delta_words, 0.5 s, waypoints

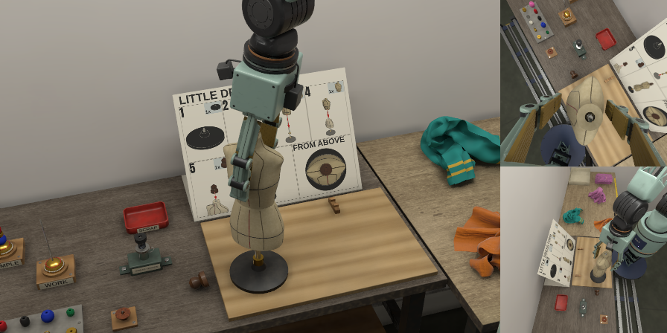R -27 727 983, -16 99 6, 39 1 92, 106. Camera 1009, -3 59 81, 100 4 0

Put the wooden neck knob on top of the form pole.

R right 7 up 101 near 7 ccw 1 close 40
